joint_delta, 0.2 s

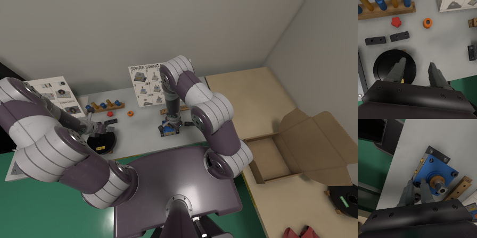R joints -25 48 23 109 -41 0 118, 350 -53 90, 1 1 -100, 79 61 1, 20. L joints 35 30 35 107 103 19 23, 397 338 165, 36 -14 -92, -35 -94 0, 60. Torso joints 896. Base. Camera 5 -11 892, 45 -9 -89, -20 -98 0

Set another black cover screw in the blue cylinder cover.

R501499501500618499381500 L500504513488512501488500 T506 B500500500
